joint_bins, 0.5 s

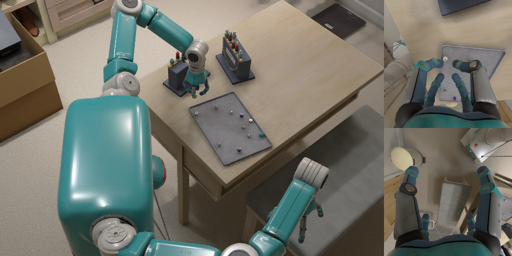R joints 98 46 -71 76 -78 99 142, 528 -178 302, 0 0 -100, 0 100 0, 126, tips 0 -73 123, 72 0 123, 0 72 123, -72 0 123. L joints 54 108 -73 124 -85 63 100, 307 480 118, 0 0 -100, 31 95 0, 27, tips 0 21 123, 20 0 123, 0 -20 123, -20 0 123. Torso joints 446. Base. Camera 173 -791 1514, 6 61 -79, 100 -8 1

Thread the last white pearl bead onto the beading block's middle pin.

128 128 128 128 128 128 128 255 128 128 128 128 128 128 128 128 128 128 128 128 119 102 115 125 98 114 138 55 128 128 128 128 128 128 128 128 128 128 128 128 128 128 128 128
